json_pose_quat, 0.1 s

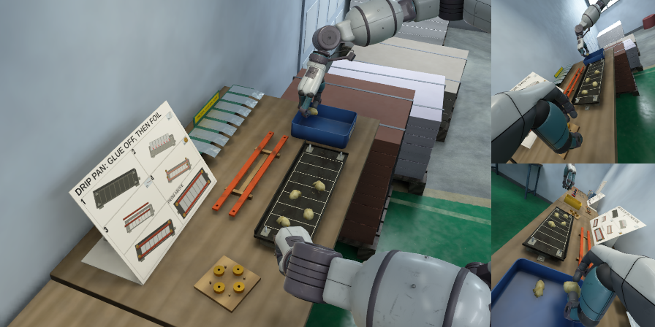R 763 -199 89, -1 -1 -100, 21 98 -1, 13, tips 24 34 134, 26 78 136, 9 56 78. L 582 517 163, 10 -14 -98, -57 81 -17, 34, tips 21 -31 153, 30 -85 155, 6 -85 154. Base. Camera 425 1113 962, 31 -71 -64, -92 -40 0
{"right": {"position": [0.763, -0.199, 0.089], "rotation": [0.006, -0.107, -0.994, 0.007], "gripper": 0.013, "thumb": [0.024, 0.034, 0.134], "index": [0.026, 0.078, 0.136], "middle": [0.009, 0.056, 0.078]}, "left": {"position": [0.582, 0.517, 0.163], "rotation": [0.025, -0.301, 0.950, -0.083], "gripper": 0.034, "thumb": [0.021, -0.031, 0.153], "index": [0.030, -0.085, 0.155], "middle": [0.006, -0.085, 0.154]}, "base": [0.000, 0.000, 0.000]}

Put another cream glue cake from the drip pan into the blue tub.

{"right": {"position": [0.771, -0.224, 0.070], "rotation": [0.004, -0.129, -0.991, 0.020], "gripper": 0.000, "thumb": [0.024, 0.038, 0.132], "index": [0.028, 0.069, 0.131]}, "left": {"thumb": [0.022, -0.031, 0.153]}}
